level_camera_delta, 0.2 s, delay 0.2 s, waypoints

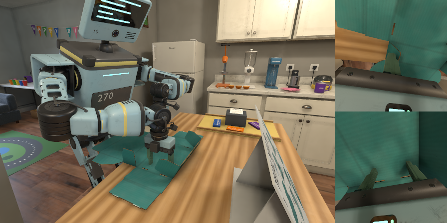R -33 409 596, 0 100 0, 88 0 -47, 80. L -42 358 811, -1 100 0, -47 -1 -88, 0. Base. Camera 1274, 0 30 95, 100 1 0

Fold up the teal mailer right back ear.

R501515499500500499500 L491520479486499508500 B500500500
